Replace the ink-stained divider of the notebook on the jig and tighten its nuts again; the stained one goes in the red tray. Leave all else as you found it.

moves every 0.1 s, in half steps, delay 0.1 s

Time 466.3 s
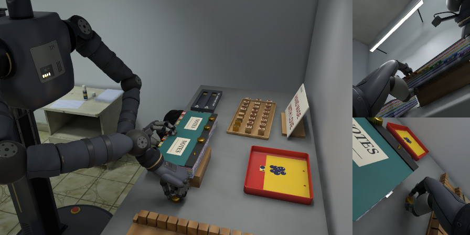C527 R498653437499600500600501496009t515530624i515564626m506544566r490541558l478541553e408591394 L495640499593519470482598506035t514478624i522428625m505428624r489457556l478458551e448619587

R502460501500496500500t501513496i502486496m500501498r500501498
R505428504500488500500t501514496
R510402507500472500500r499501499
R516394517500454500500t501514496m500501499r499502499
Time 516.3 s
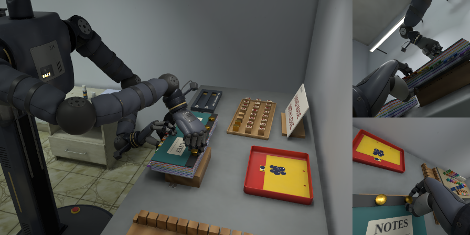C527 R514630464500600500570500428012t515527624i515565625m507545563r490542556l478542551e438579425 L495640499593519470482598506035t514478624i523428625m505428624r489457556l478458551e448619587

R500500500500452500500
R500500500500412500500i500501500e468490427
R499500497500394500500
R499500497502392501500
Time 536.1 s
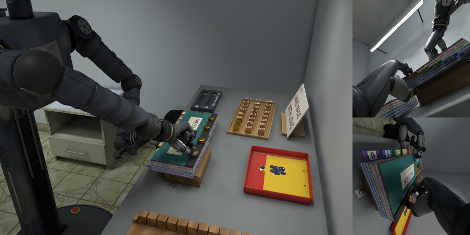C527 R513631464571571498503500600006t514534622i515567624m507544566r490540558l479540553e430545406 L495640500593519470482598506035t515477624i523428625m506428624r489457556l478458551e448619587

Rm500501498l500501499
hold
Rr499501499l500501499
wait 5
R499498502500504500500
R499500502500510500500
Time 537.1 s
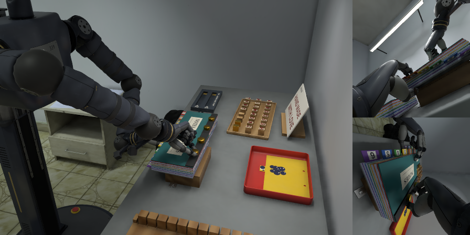C527 R513631464571571498503500600007t515534622i515566624m507545563r490542556l478542551e430545405 L495640500593519470482598506035t515478624i523428625m506428624r489457556l478458551e448619587

R497500503500516500500
R497500501500522500500
R498500499500526500500
R498498499500528500500
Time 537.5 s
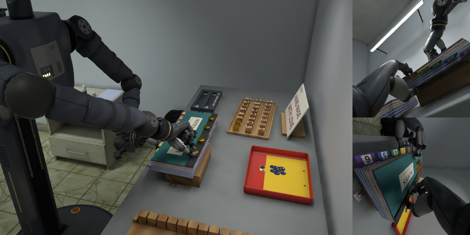C527 R513631464570571490513500599007t514534622i515566624m507545563r490542556l478542551e425558399 L495640500593519470482598506035t515478624i523428625m506428624r489457556l478458551e448619587

R498498499500528500500
R500500500500528500500t507539477i511452471m500500499r500501499
R502500501500528500500 Lm500522492
R502500501499528497500t507541475i511450468r500501500
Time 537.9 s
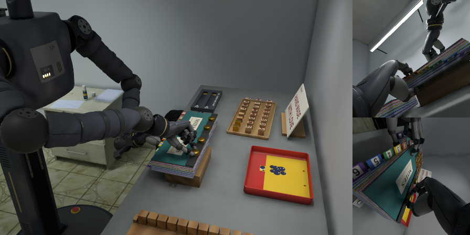C527 R512631464566571477532500595006t515535622i515567624m507545563r490542556l478542551e421574397 L495640500593519470482598506035t515477624i523428625m506428624r489457556l478458551e448619587

R502500501499528497500
R503498499500526500500
R501498498500518500500
hold
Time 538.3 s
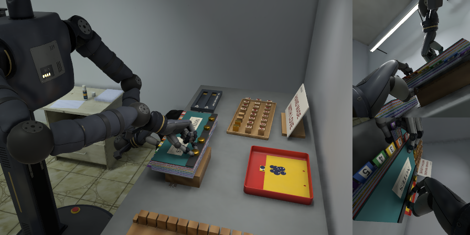C527 R512631464561571465550500587005t514535622i516567624m507545562r490543556l478542551e421582400 L495640500593519470482598506035t515478624i523428625m507428624r489457556l478458551e448619587

hold
hold
hold
R503500499498510499500
R503500499498518499500
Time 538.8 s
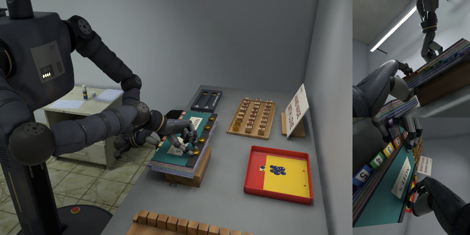C527 R512631464560571463553500585005t514536622i516567624m507545562r490543556l478542551e421584401 L495640500593519470482598506035t515478624i523428625m507428624r489457556l478458551e448619587

R503498499500522500500
R506500495499524502500t505533479 Lm498522491
R508500496497524501500t505535476i509452471
R506502494498522499500
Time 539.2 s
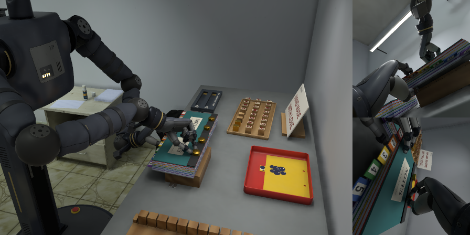C527 R511631465553571454566500575000t517542620i516565623m507545562r490543556l478542551e423588406 L495640499593519470481598506034t515477624i523427625m506428624r489457556l478458551e448619587

R505502491498514499500
R505502491
hold
hold
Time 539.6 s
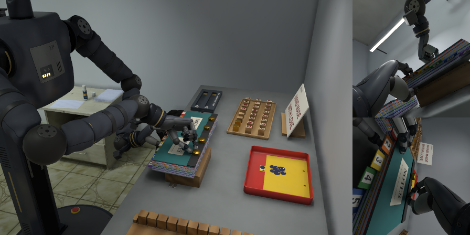C527 R511631465549571450571500570000t517543620i517565624m507545562r490543556l478542551e424589408 L495640499593520470481598506035t515477624i523427625m506428624r489457556l478458551e448619587

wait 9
R504500493t504533477i508453472
R503500497t502521488i505464483m500500503r500499502l500499501
R505502497498500499500t499498500i501487497m500498507r500498506l501498506
R508502496500498500500t498483504i499503501m500499507r500499506
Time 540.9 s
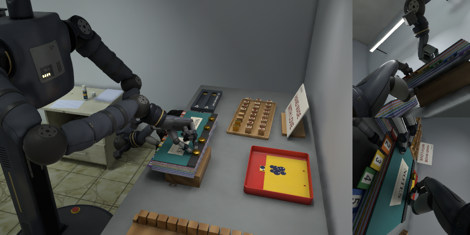C527 R511631466550571450571500570000t518542621i517563624m507545564r490542557l478541551e424589408 L495640499593520470481598506035t515477624i523427625m506427624r489457556l478458551e448619587

R511500493500496500500t497478504i498511502m500500506r500499504
R511496491498492499500t497477503i498514502m500500505r500500502
R504494495497474501500i498511501m500500505r500500502l500500502
R497490497499456502500t500497500i500502500m500500502r500500502
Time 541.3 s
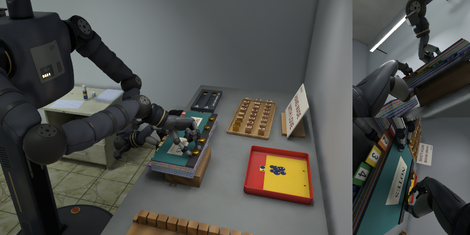C527 R513630465552570452568500574024t515519624i515573626m507543572r490541562l479540557e424587406 L495640499593519470482598506035t515477624i523427625m506428624r489457556l478458551e448619587

R495486494502452501500t500503500i500498500m500500501r500500502l500500502
R495488494502460501500r500500502
R498494499500476500500
Rt500501500r500499501l501499501
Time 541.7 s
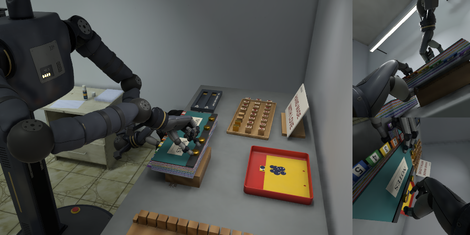C527 R513627465564570470542500591023t515520624i515573626m507543574r490541565l478540559e421579398 L495640499593519470482598506035t515477624i523427625m506428624r489457556l478458551e448619587

hold
hold
hold
hold
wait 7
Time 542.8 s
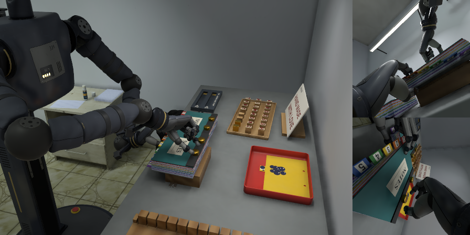C527 R513627465565570471541500591022t515521624i515573626m507543574r490540566l479539560e421579398 L495640499593519470482598506035t515477624i523427625m506428624r489457556l478458551e448619587

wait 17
Lm500523491
hold
hold
hold
Lm498522491
hold
hold
hold
Lm499523491
R499502497500486500500e502474492
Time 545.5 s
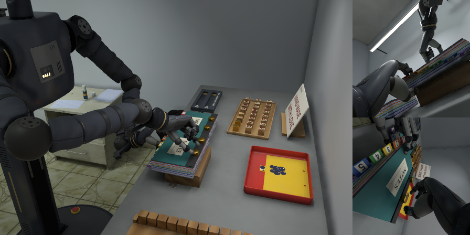C527 R513627465565570471541500591022t515521624i515573626m507543574r490540566l479539560e421579398 L495640500593519470482598506035t515477624i523427625m506428624r489457556l478458551e448619587

R497506497501464503500
R500504494501458503500
R502500492502470501500
R497504501502480501500
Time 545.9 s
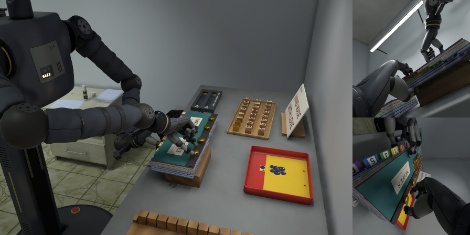C527 R513628465569571486519500598022t515521624i515573626m507543574r490540566l479539560e423564396 L495640499593519470482598506035t515477624i523427625m506428624r489457556l478458551e448619587

R496508507502482501500
R504504495498488499500e523438522 Le501500498
R508500488498492499500e497504497
R499506496502488501500e477564478
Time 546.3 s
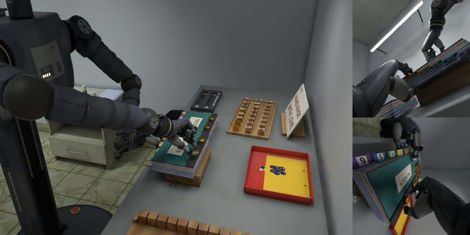C527 R513629465571571493508501600022t515521624i515573626m507543574r490540566l479539560e425556399 L495640500593519470482598506035t515477624i523427625m506428624r489457556l478458551e448619587

R495510496502490501500e480564483
R499510497
R502506501
R499504502
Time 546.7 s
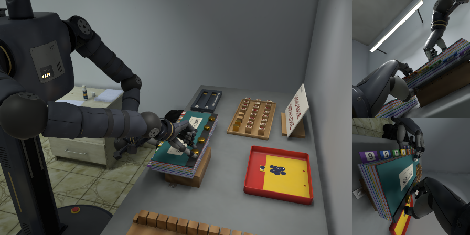C527 R513630464571571498503500600022t515521624i515573626m507543574r490540566l479539560e423564396 L495640499593519470482598506035t515477624i523427625m505428624r489457556l478458551e448619587

hold
Rt500506500i500493500
R501500498t500512500i500487500
R501500498i501489499
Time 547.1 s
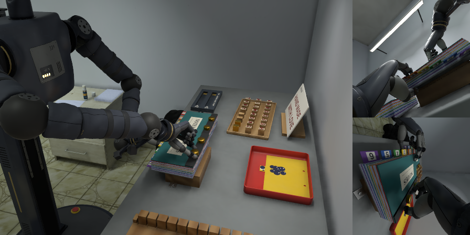C527 R513631464570571498503500600021t515521624i515572626m507543574r490540566l479539560e423565396 L495640499593519470482598506035t515477624i523427625m505428624r489457556l478458551e448619587

Rt502521494i503478493m500500499r500500499l500501498
Rt505535483i507464481m500500497r500500497l500500497
Rt506539479i508460477
Rt506540478i509460476m500500497r500500497l501500497
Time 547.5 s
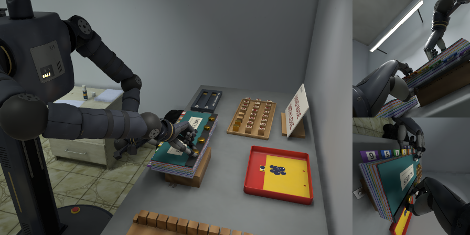C527 R513631464570571498503500600008t515531624i515564625m507543572r490540564l479539558e422565396 L495640500593519470482598506035t515477624i523427625m505428624r489457556l478458551e448619587

R499500497t506543475i509457472m500500497r500500497
Rt506542476i509457473m500500497l501501498
Rt506540478i509457474m500500497r500500497l500500498
Rt506540477i510454471m500500497l500500498
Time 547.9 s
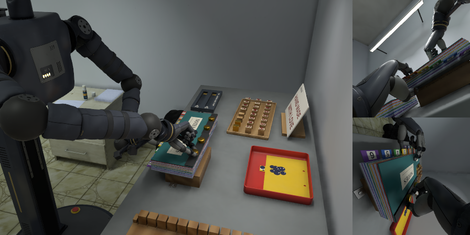C527 R513631464570571498503500600006t515533623i515566625m507544568r490540560l479539554e422565396 L495640500593519470482598506035t515477624i523427625m505428624r489457556l478458551e448619587

hold
Rm500500497r500501497l500501498
R500500500500506500500t505538479i509456474m500500497e507478504
R500500500500512500500t504531485i507461481l500501498e517454512
R497500501499512502500t504524490i506468486m500501497r500501498l500501498e510470507
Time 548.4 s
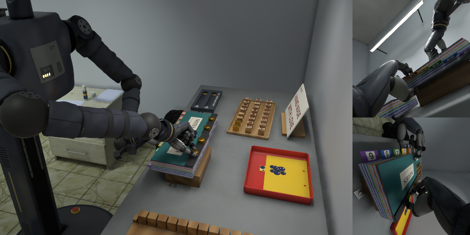C527 R513631464570571495508500600006t514533623i515566625m507544564r490541557l479540552e424561397 L495640500593519470482598506035t515477624i523427625m505428624r489457556l478458551e448619587

R497500501499514502500t504527488i506465484e500502500
R497500501500520500500t505532485i507463482r500501499l500501499
R499500497500526500500t506537481i508461479m500501500r499502500
R500500494500522500500t508542477i509459476
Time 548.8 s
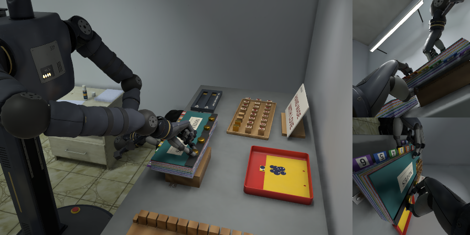C527 R513631465569571486520500598008t513531623i515563624m507545562r490542556l478542550e422569396 L495640500593519470482598506035t515477624i523427625m505428624r489457556l478458551e448619587

R500498494500512500500t509545474i509457473
Rt509544474
Rt509543475
Rt509543474i509455472
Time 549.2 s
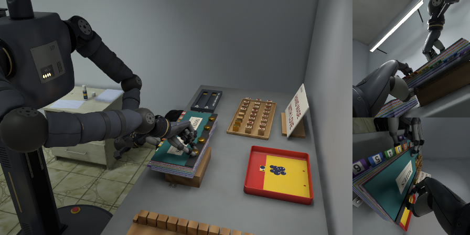C527 R513631464568571483525499597008t513532623i516564624m507545562r490543556l478542550e421572396 L495640500593519470482598506035t515477624i523427625m505428624r489457556l478458551e448619587

Rt510544473i510453470
hold
hold
Ri510452469
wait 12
Rt511543473i510452470
hold
hold
hold
hold
hold
hold
R498500499500514500500
R500500500500524500500
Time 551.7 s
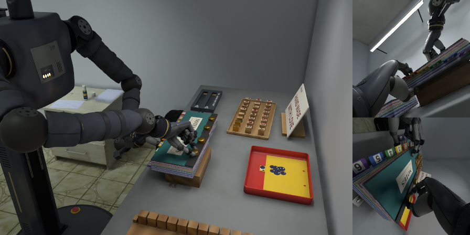C527 R513631464568571482525500597007t514533623i516566624m507545562r490543556l478542550e420574396 L495640500593519470482598506035t515477624i523427625m505428624r489457556l478458551e448619587

R499498502500530500500
R499498502498530499500
R498498499498520499500
hold
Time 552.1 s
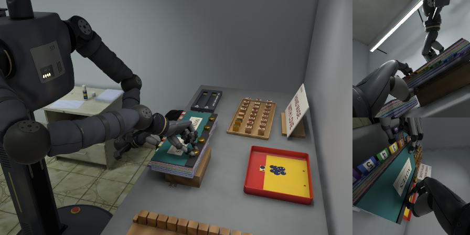C527 R513631464564571471542499591007t513533623i516566624m507545562r490543556l478542550e420582399 L495640500593519470482598506035t515477624i523427625m505428624r489457556l478458551e448619587

Li498525492
Rt509540475i511452470
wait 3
Lm500523490
hold
hold
Rt508537479i510456476 Lm500522491
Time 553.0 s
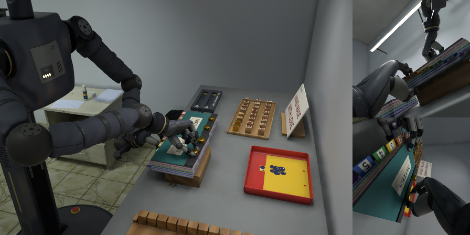C527 R513631464563570468545500589006t516535622i515566624m507545562r490543556l478542550e420583399 L495640500593519470482598506035t515477624i523428625m507428624r489457556l478458551e448619587

Rt507530485i508461482r500500499
Rt504519492i504475491
R494500505t501505499i501494499r500500499
R496500505501498503500t500501500i500501500r500500501
Rt500500499i500503500
R499500504500494500500t501500499i500504500
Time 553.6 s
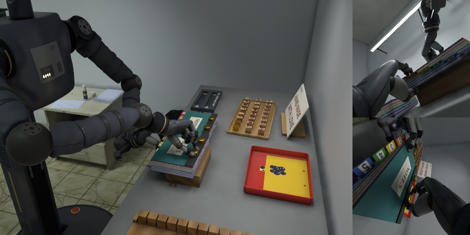C527 R513631464563571469544500590010t515531623i515567625m507545562r490543556l478542550e420583399 L495640500593519470482598506034t515477624i523428625m507428624r489457556l478458551e448619587

R497500503500480500500t501498499i500504500
R496500499500468500500t501493500i500505500m500499503r500499502l500499501
R497500497501466503500t501492500m500498507r500498503l500499503
R499502497501466503500t501491501i500500501m500499508r500499503l501498506e520416496
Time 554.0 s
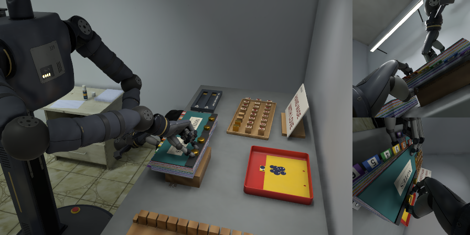C527 R513631465568571482526500597018t515525623i515573625m507544565r490542558l478541551e420574397 L495640500593519470482598506035t515477624i523428625m507428624r489457556l478458551e448619587

R499502496500468500500t500495502m499499507r500498506l501499504
R500500494500478500500m499500505r500499505e527412515 Lt506450474
R502500492500488500500m500500502r500499505l500500502
R503500499500490500500i500500499m500500502r500500502e503490503 Lt506450473
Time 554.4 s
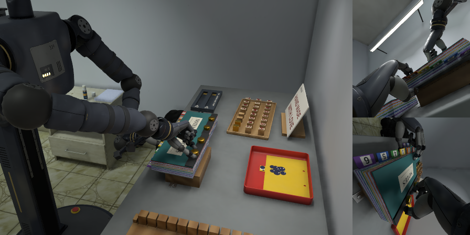C527 R513631464570571494509500600023t515520625i515572626m506543572r490540564l478540556e425557399 L495640500593519470482598506035t515478624i523428625m507428624r489457556l478458551e448619587

R500500500502490501500t500501500i500500499m500500502r500500502e485538487
R496500499501492503500l500500502e478556483
R499500497i500500501
R501500498500498500500t501509500i500494501l501499502
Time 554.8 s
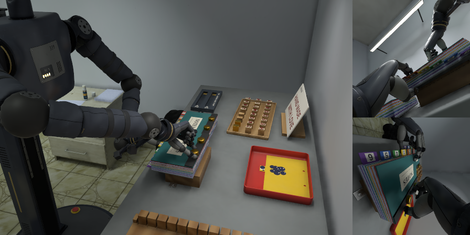C527 R513631464570571498504500600022t514520625i515572625m506543574r490540566l478540558e423565396 L495640500593519470482598506034t515477624i523428625m507428624r489457556l478458551e448619587

R501500498t500513500i500490501 Lm498522491
Rt501505499i501495499l501500501
Rt502522493i503478493m500500498r500500498l500501499
Rt503525491i504474490m500500497r500500497l501500497
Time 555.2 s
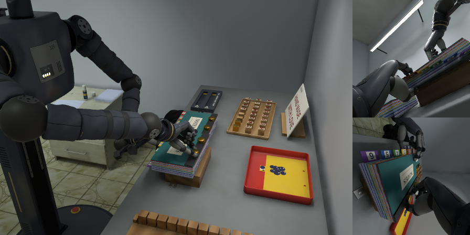C527 R513631464570571498503500600009t514530624i515566625m506543574r490540566l479539559e422566396 L495640499593519470482598506034t515477624i523428625m506428624r489457556l478458551e448619587

Rl501500497
Rt504531487i506469486m500500497r500500497l501500497
Rt505536483i507464482m500500497r500500497 Lt507450473
Rt507540479i509460478m500500497l500500498
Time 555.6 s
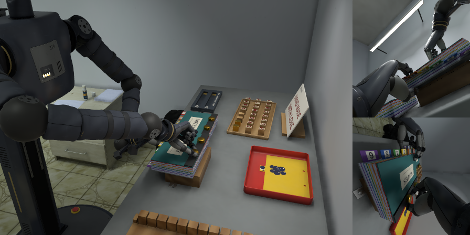C527 R513631464570571498503500600007t514532624i515564625m506543570r490540562l479539556e422566396 L495640500593519470482598506034t515477624i523428625m506428624r489457556l478458551e448619587

Rt508544474i510456473m500500497r500500497l500500498
R498500499500504500500t509547471i511453469m500500497l500500498
R496500499500510500500t508544473i510454470m500500497r500501497l500501498e516446509
R492502504499510502500t508542475i510454471m500500497l500501498e512456508
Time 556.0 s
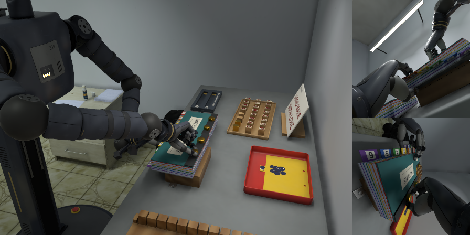C527 R513631464570571497505500600005t513534623i515566625m506543567r490540559l479540553e422565396 L495640500593519470482598506034t515477624i523428625m506428624r489457556l478458551e448619587

R494500505499510502500r500501498e495510496
R496500501500514500500t510543473i511452470m500501498r500501498l500501499
R497500497500516500500t510545472l500501499e480556490
R498500499500522500500
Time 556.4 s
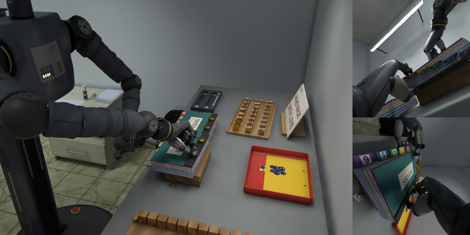C527 R513631464569571490515499599006t512534623i515566624m506544563r490541556l478541551e422567396 L495640500593519470482598506035t515477624i523428625m506428624r489457556l478458551e448619587

R496500501498532499500t511544472i511451469m500501499r499502499
R497500501498540499500
R499500502500542500500
R500498500500532500500
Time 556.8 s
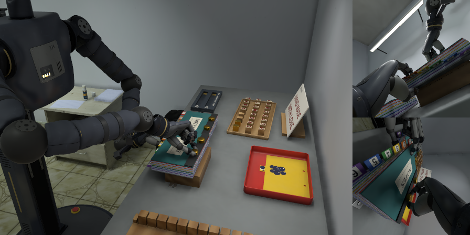C527 R513631464565572473539499592006t511535623i516567624m506545563r490543556l478541551e418583398 L495640500593519470482598506034t515477624i523428625m506428624r489457556l478458551e448619587

R501498498498518499500
hold
hold
R499498496498502499500
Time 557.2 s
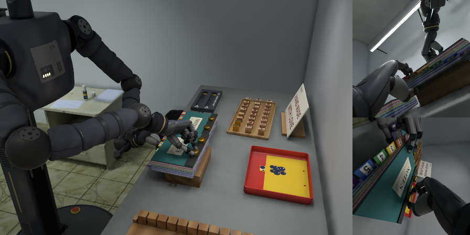C527 R513631464563571469545499589006t510535623i516567623m506545563r490543556l478541551e418586400 L495640500593519470482598506034t515477624i523428625m506428624r489457556l478458551e448619587

Rt513540476i508455476
R501498498t513534482i507461482l500501499
Rt508521492i503476492
R501498498498504499500t500504499i500496499l500499500
R501500498t499500499i500502500l500499501
R502500501t499500499i500504500
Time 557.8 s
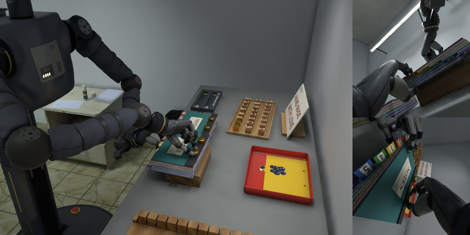C527 R513631464563571469545499589008t511532624i516566624m506545563r490543556l478542550e419586400 L495640500593519470482598506034t515477624i523428625m506428624r489457556l478458551e448619587

R502498501500500500500t500498499i500504500
Rt501495500i500506501m500499502r500499501l501500501
Rt503489501i500507501m500499506r500499502l501500503
Rt504491501i500504501r500498506l501499504
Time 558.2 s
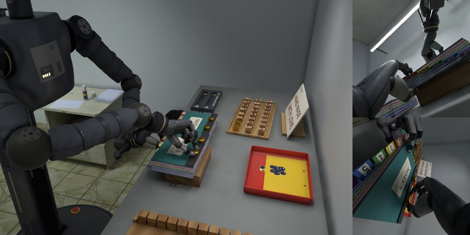C527 R513631464563571468546500589013t510529623i516571624m506545563r490543556l477541551e419586400 L495640500593519470482598506034t515477624i523428625m506428624r489457556l478458551e448619587

Rt503495501i499500501m500500506r500499504l501498506
Rt502499501i499497501m500500506r500499506
Rr500499505l500500503
Rm500500504l500500502
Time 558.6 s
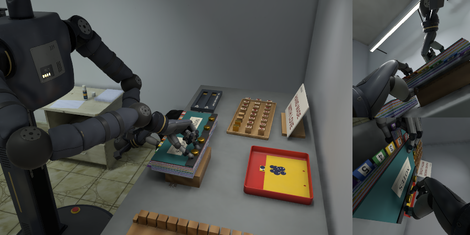C527 R513631464563571468546500589023t514521624i515574625m506544571r490541562l478539557e419586400 L495640500593519470482598506034t515477624i523428625m506428624r489457556l478458551e448619587

hold
Rt501501500r500500501
Rl501500501
hold
hold
Rt501501500
Rt502501500
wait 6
R502502501500498500500t502500500
R502502501500492500500
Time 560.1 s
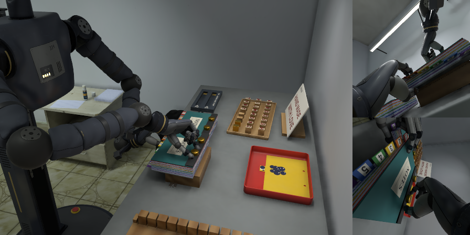C527 R513631464563571468546500589021t515522625i515573626m506544574r490540566l479539560e419586400 L495640500593519470482598506034t515477624i523428625m506428624r489457556l478458551e448619587

R500502500500480500500
R499502497499470502500t502500499
R499502496500466500500
R499502496502468501500
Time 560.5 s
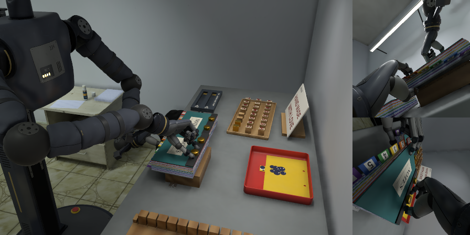C527 R513631465566571476533501594022t515521624i515573626m506544574r490540566l479539560e419581398 L495640499593519470482598506034t515477624i523428625m506428624r489457556l478458551e448619587

R497502497502468501500
R500502494502472501500
R504500493500480500500
R504500495500486500500t501500501
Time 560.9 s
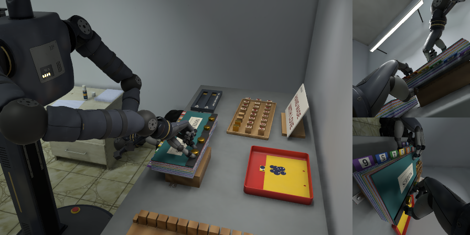C527 R513631464570571494509500600022t515521623i515573626m506544574r490540566l479539560e423562397 L495640500593519470482598506034t515477624i523428625m506428624r489457556l478458551e448619587

R499502502502490501500
R498502499t500501501i500495500
R499502497499498502500t500510501i501488500
Rt500511500i500491500
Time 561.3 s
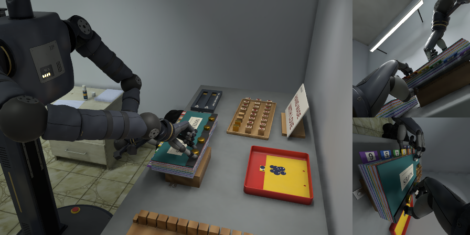C527 R513631464571571498503500600020t515522624i515570626m506544574r490540566l479539560e422566396 L495640499593519470482598506035t515477624i523428625m506428624r489457556l478458551e448619587

Rt501513497i502487496m500500499r500500499l500500499
Rt504526490i505473488m500500497r500500497l500500497
R501500498t504526489i506471487
Rt504533484i505465482m500500497r500500497
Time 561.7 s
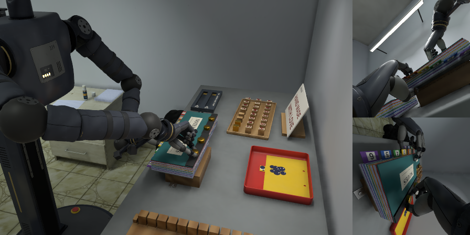C527 R513631464570571498503500600009t516530624i517565625m506544573r490540565l479539559e422566396 L495640500593519470482598506034t515477624i523428625m506428624r489457556l478458551e448619587

R497506497t503541477i504458474m500500497r500500497l501501498
Rt505535483i508463480m500500497l501501498
Rt504531485i507466482m500500497r500500497l501501498
R498500499500502500500t505535482i508461478m500500497r500501497l500500498
